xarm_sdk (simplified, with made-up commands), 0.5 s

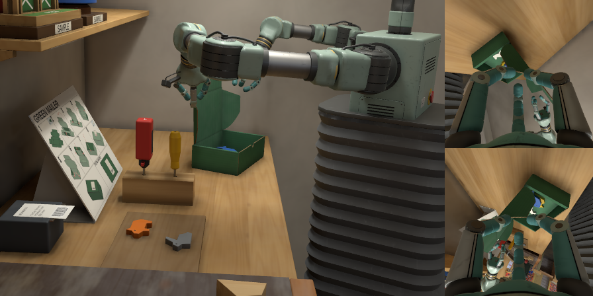R 588 -192 1102, 22 52 -82, -98 12 -19, 33, tips 0 -24 146, 21 12 147, -21 12 147. L 582 142 1099, 24 -52 -82, 97 16 18, 23, tips 0 18 145, 17 -5 144, -18 -12 145. Base. Camera -312 1636 1438, 45 -85 -27, -88 -48 5
right.set_servo_cartesian([588.3, -192.2, 1101.7, -167.3, 32.3, -90.1])
right.set_gripper_position(195)
right.move_thumb(0.0, -24.2, 146.5)
right.move_index(20.9, 12.2, 146.7)
right.move_middle(-21.1, 12.2, 146.7)
left.set_servo_cartesian([582.4, 142.1, 1099.4, 167.6, 32.6, 92.5])
left.set_gripper_position(135)
left.move_thumb(0.0, 18.4, 144.6)
left.move_index(16.7, -5.4, 143.7)
left.move_middle(-18.2, -12.2, 145.3)
base.move(0.0, 0.0, 0.0)

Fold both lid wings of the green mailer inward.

right.set_servo_cartesian([601.2, -147.6, 1161.4, -156.9, 17.3, -67.5])
right.set_gripper_position(82)
right.move_thumb(0.0, -14.7, 143.7)
right.move_index(9.7, 5.7, 142.3)
right.move_middle(-10.1, 6.0, 142.3)
left.set_servo_cartesian([569.7, 154.1, 1071.3, 162.9, 29.3, 89.9])
left.set_gripper_position(286)
left.move_thumb(0.0, 32.3, 146.4)
left.move_index(27.9, -15.8, 146.7)
left.move_middle(-28.1, -16.1, 146.7)
